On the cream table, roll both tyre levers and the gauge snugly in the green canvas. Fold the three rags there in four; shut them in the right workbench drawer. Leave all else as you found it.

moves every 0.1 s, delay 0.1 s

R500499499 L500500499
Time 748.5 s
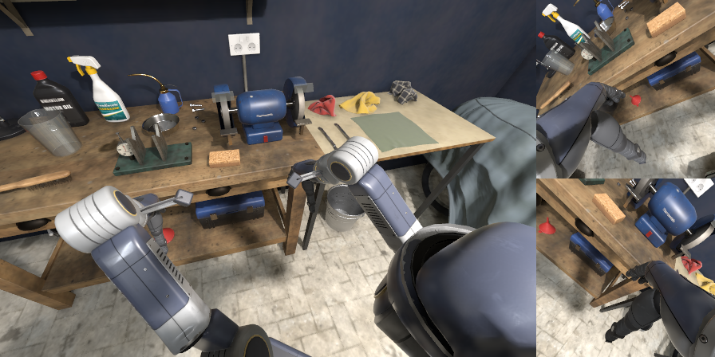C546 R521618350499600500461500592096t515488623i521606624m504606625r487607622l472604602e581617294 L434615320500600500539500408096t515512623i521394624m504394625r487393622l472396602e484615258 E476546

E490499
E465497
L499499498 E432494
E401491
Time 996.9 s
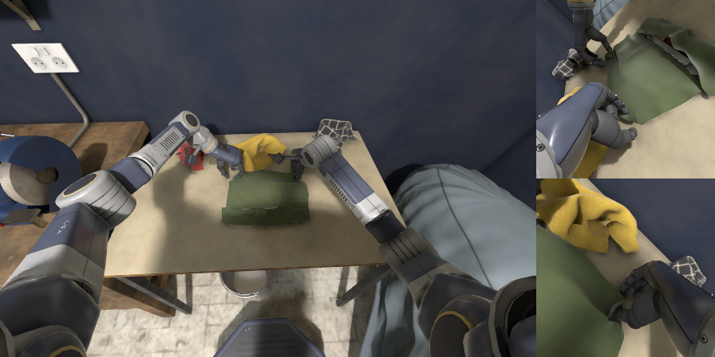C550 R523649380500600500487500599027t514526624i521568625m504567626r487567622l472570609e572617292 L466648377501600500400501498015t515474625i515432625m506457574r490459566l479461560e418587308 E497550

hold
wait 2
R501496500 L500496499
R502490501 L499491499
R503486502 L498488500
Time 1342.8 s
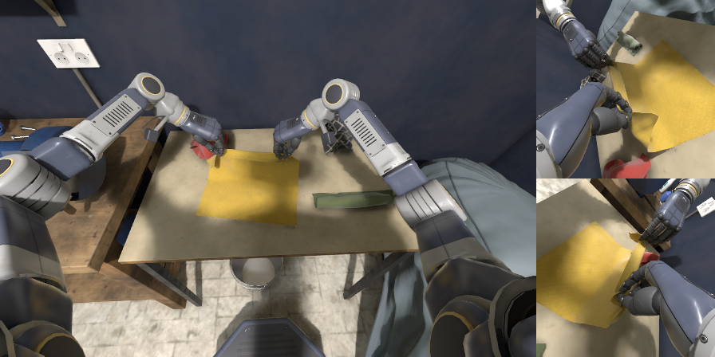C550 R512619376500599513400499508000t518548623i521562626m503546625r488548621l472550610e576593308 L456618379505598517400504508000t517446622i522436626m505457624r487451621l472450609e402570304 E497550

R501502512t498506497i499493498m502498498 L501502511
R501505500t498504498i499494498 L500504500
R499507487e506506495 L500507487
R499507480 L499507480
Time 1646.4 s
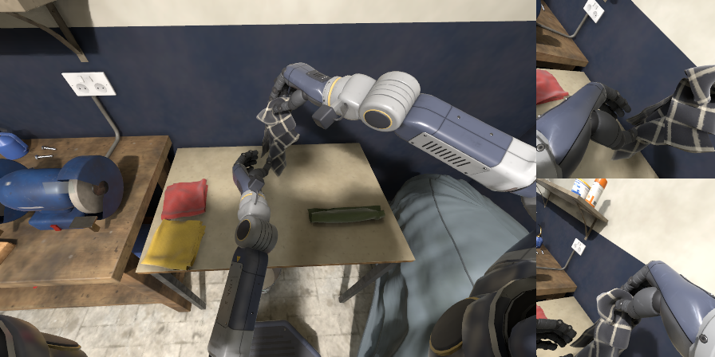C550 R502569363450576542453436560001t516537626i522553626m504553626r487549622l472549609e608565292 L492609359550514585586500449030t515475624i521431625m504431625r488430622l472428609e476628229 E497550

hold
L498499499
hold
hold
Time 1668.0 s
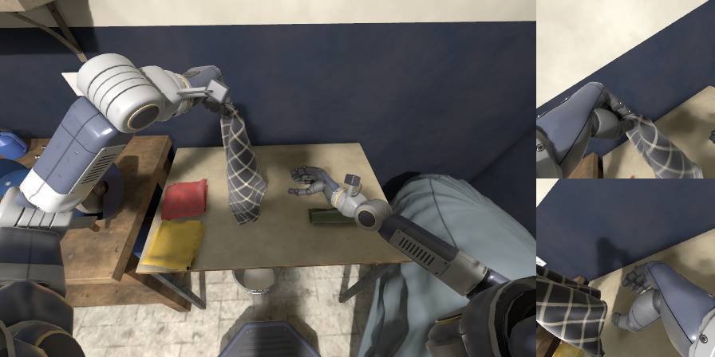C550 R517630354407533517518501598050t515514624i521580625m504579625r488580622l472582610e612597265 L474569358527587540482546413000t515460625i522449626m502453626r488453622l473451610e396585296 E497550

R504500503501497502500 L498499498505514500500
R501499501500496503500 L498500498505514499500
R501499501500496502500 L497500498505514499500e493511486
R501500501500496502500 L497499498505513500500
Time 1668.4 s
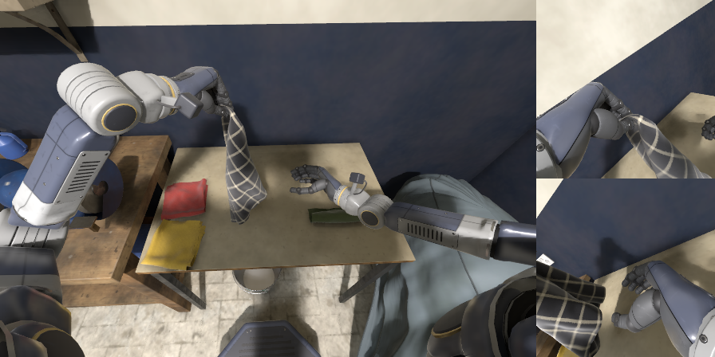C550 R518630355406530512513501599050t515514624i521580625m504579625r488580622l472582610e614578279 L474568357536584540465552422000t515460625i522449626m502453626r488453622l473451610e392591289 E497550

R501500501501495502500 L498500498505513500500
R502500502501495502500 L499500498505514500500
R502501502500496502500 L498500499505514500500
R501501501500496502500 L498499498505513500500
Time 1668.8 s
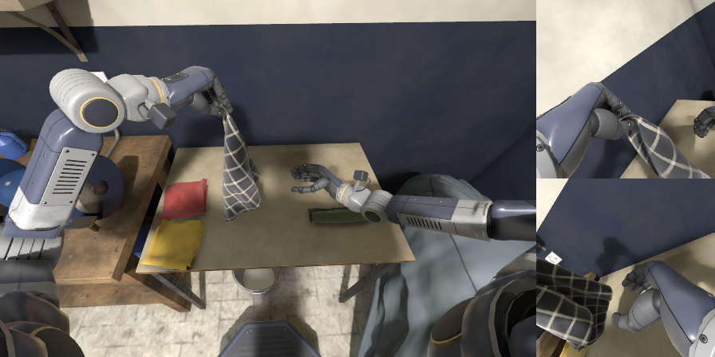C550 R519630356404527505505500600050t515514624i521580625m504579625r488580622l472582610e611571286 L473568357545581537448558437000t515460625i522449626m502453626r488453622l473451610e391594286 E497550

R499500501500496502500 L499499497504513500500
R498501501500495501500 L499499497502513500500
R498501502500495501500e493497510 L499500498501514500500
R498501502500495501500 L499500498502514500500
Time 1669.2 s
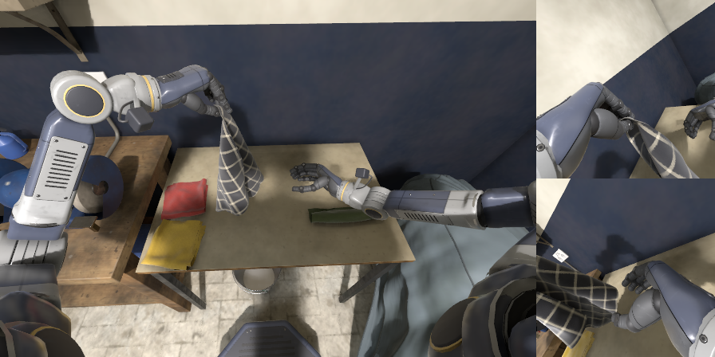C550 R518630357403525498499500600050t515514624i521580625m504579625r488580622l472582610e608568291 L473568356551580531438559449000t514460625i522449626m502453626r488453622l473451610e393596286 E497550

R498501502500496501500e495503506 L500499498502513499500
R497500501500495500500e495502506 L500499497501513500500
R497500501500495501500e494502507 L499500497501513500500
R498501502500495501500 L499500497502513500500
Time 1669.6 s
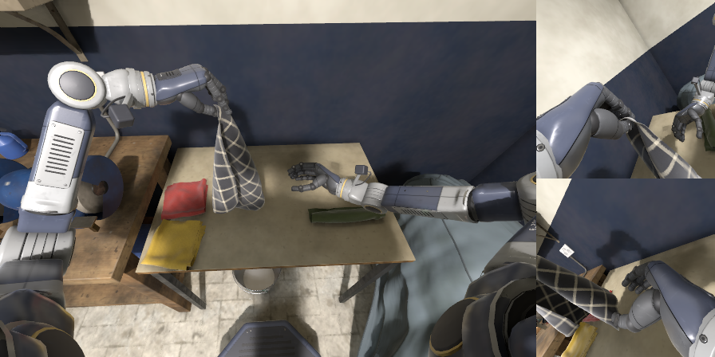C550 R517631358403524491491500600050t515514624i521580625m504579625r488580622l472582610e606569294 L473568355557579522430561464000t514460625i522449626m502453626r488453622l473451610e395596288 E497550

R498501502500495501500e492502509 L499499498502513500500
R498500502500496501500 L500499498502513500500
R497501502500496501500e494504506 L500499498501514500500
R497501502500495500500e493505507 L500500498501514500500
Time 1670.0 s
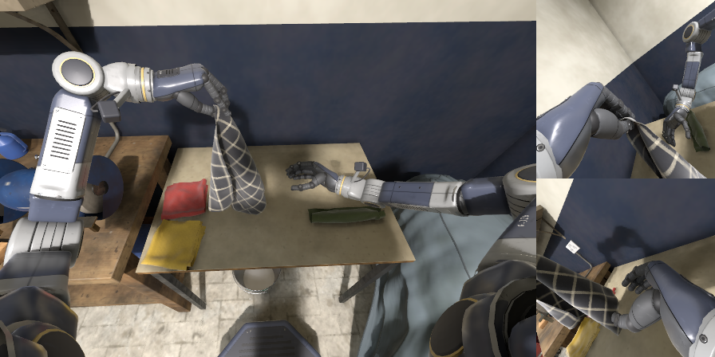C550 R516632359404522483483501599050t515514624i521580625m504579625r488580622l472582610e603570296 L473568354561579511423562483000t514460625i522449626m502453626r488453622l473451610e398594292 E497550

R498500502500495500500e493505507 L500500498502513500500
R498501501500495501500e494505505 L500499497502513500500
R497501501500495501500 L500499497501513501500
R497501501500496501500 L500499498501512501500
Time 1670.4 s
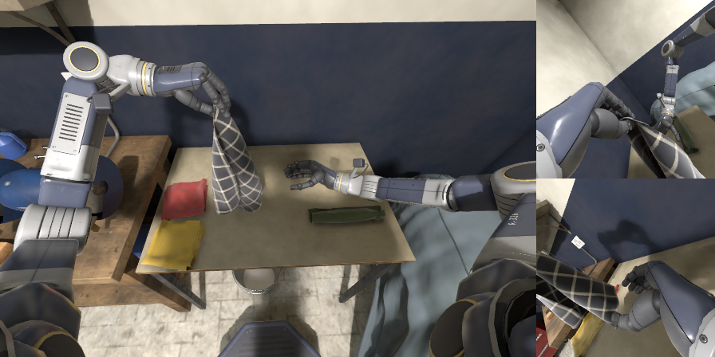C550 R515632360405521476475500597050t515514624i521580625m504579625r488580622l472582610e601571299 L473568353562579500421562499000t514460625i522449626m502452626r488453622l473451610e402591297 E497550

Re496505503 L500500499501507500500
hold
hold
R500499499
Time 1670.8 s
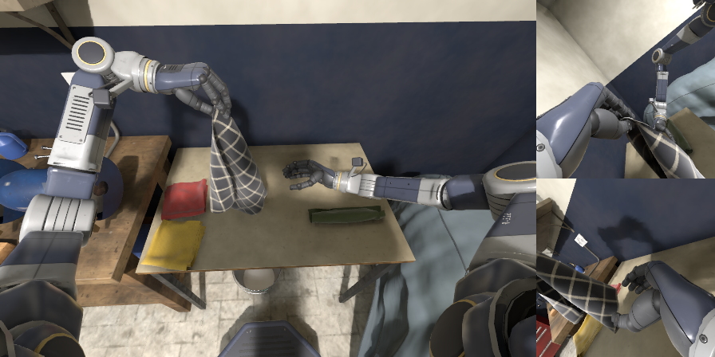C550 R515633360405521475475500597050t515514624i521580625m504579625r488580622l472582610e600572299 L473569353562579498422562503000t514460625i522449626m502452626r488453622l473451610e403590299 E497550

L499499498
hold
hold
hold
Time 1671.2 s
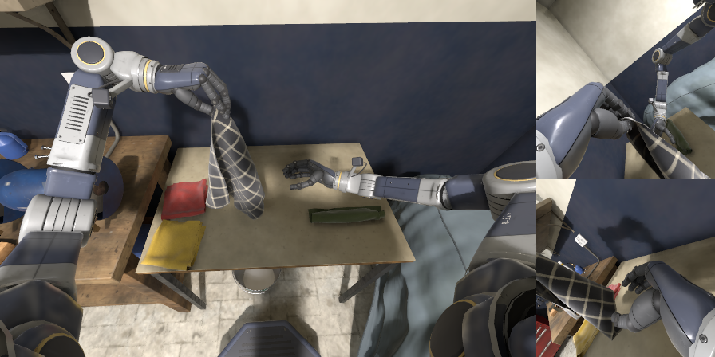C550 R515633360405521475475500597050t515514624i521580625m504579625r488580622l472582610e600572299 L473569353562579498422562503000t514460625i522449626m502452626r488453622l473451610e403590299 E497550

hold
hold
hold
hold
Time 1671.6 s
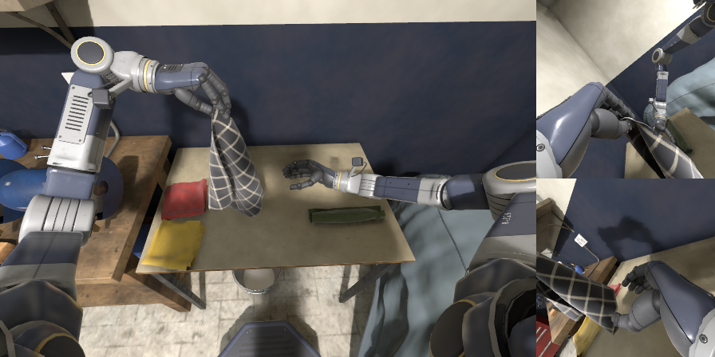C550 R515633360405521475475500597050t515514624i521580625m504579625r488580622l472582610e600572299 L473568353562579498421562503000t514460625i522449626m502452626r488453622l473451610e403590299 E497550

hold
hold
hold
hold
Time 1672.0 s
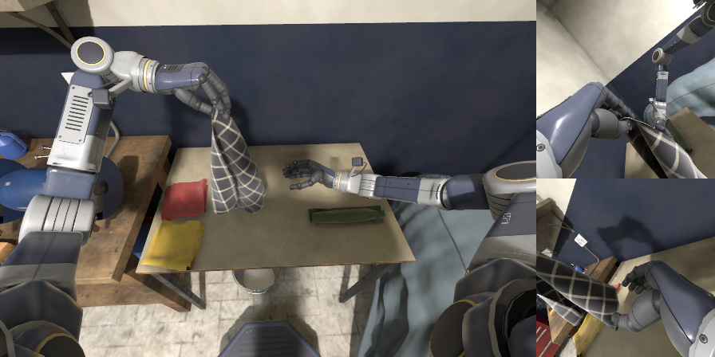C550 R515633360405521475475500597050t515514624i521580625m504579625r488580622l472582610e600572299 L473568353562579498421562503000t514460625i522449626m502452626r488453622l473451610e403590299 E497550

hold
hold
hold
hold
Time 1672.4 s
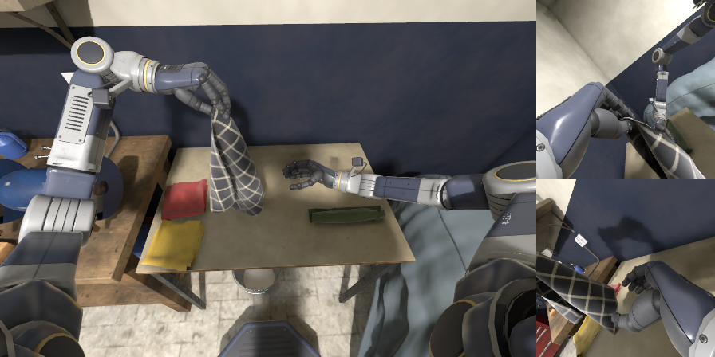C550 R515633360405521475475500597050t515514624i521580625m504579625r488580622l472582610e600572299 L473568353562579498421562503000t514460625i522449626m502452626r488453622l473451610e403590299 E497550

hold
hold
hold
hold
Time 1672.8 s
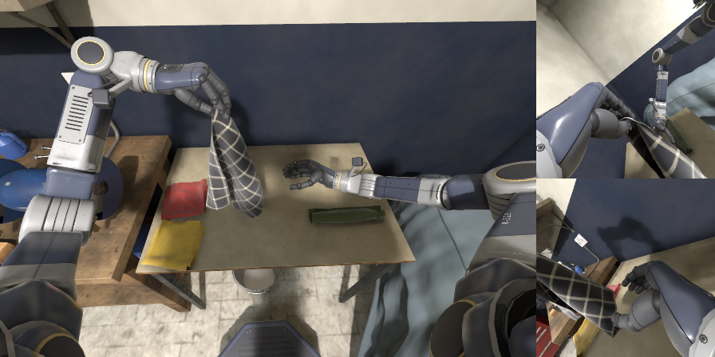C550 R515633360405521475475500597050t515514624i521580625m504579625r488580622l472582610e600572299 L473568353562579498421562503000t514460625i522449626m502452626r488453622l473451610e403590299 E497550

hold
hold
hold
hold
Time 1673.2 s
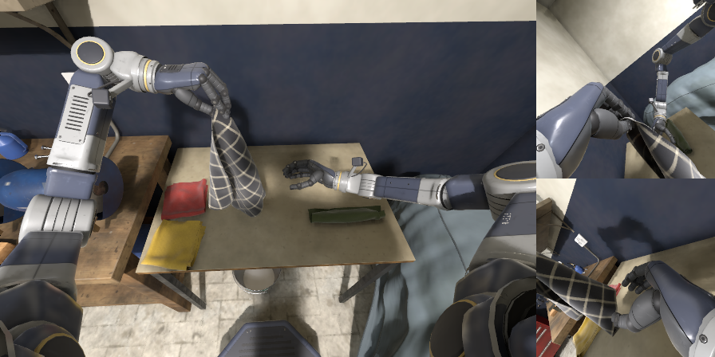C550 R515633360405521475475500597050t515514624i521580625m504579625r488580622l472582610e600572299 L473568353562579498421562503000t514460625i522449626m502452626r488453622l473451610e403590299 E497550

hold
hold
hold
hold
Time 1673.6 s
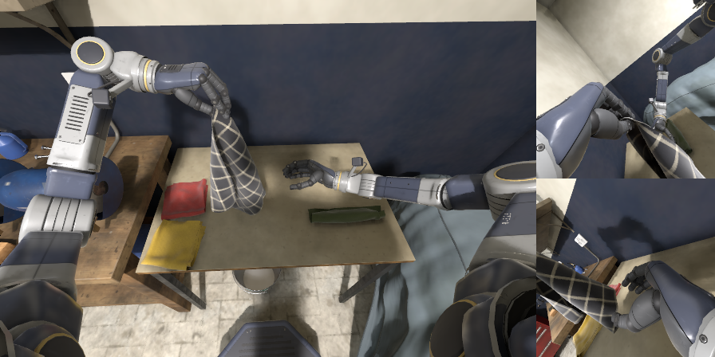C550 R515633360405521475475500597050t515514624i521580625m504579625r488580622l472582610e600572299 L473568353562579498421562503000t514460625i522449626m502452626r488453622l473451610e403590299 E497550

hold
hold
hold
hold
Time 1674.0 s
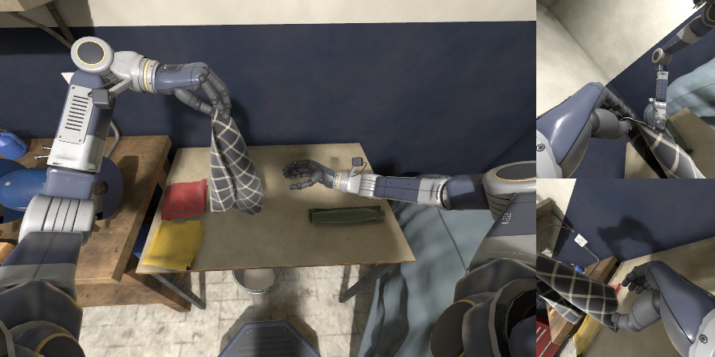C550 R515633360405521475475500597050t515514624i521580625m504579625r488580622l472582610e600572299 L473568353562579498421562503000t514460625i522449626m502452626r488453622l473451610e403590299 E497550

hold
hold
hold
hold
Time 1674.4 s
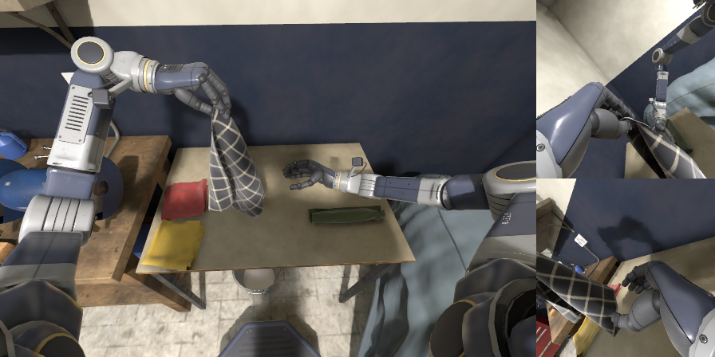C550 R515633360405521475475500597050t515514624i521580625m504579625r488580622l472582610e600572299 L473568353562579498421562503000t514460625i522449626m502452626r488453622l473451610e403590299 E497550

hold
hold
hold
hold
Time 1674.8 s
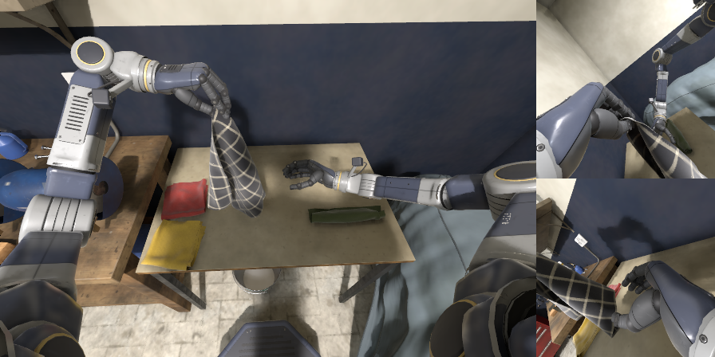C550 R515633360405521475475500597050t515514624i521580625m504579625r488580622l472582610e600572299 L473568353562579498421562503000t514460625i522449626m502452626r488453622l473451610e403590299 E497550

hold
hold
hold
hold
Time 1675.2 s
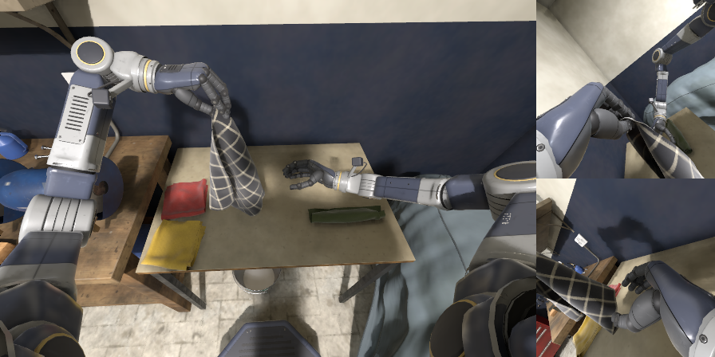C550 R515633360405521475475500597050t515514624i521580625m504579625r488580622l472582610e600572299 L473568353562579498421562503000t514460625i522449626m502452626r488453622l473451610e403590299 E497550

hold
hold
hold
hold
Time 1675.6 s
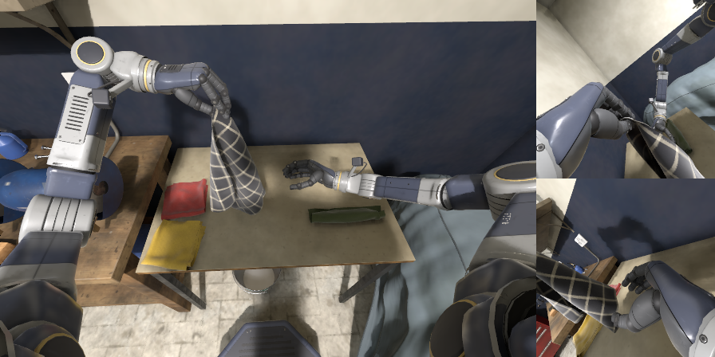C550 R515633360405521475475500597050t515514624i521580625m504579625r488580622l472582610e600572299 L473568353562579498421562503000t514460625i522449626m502452626r488453622l473451610e403590299 E497550

hold
hold
hold
hold
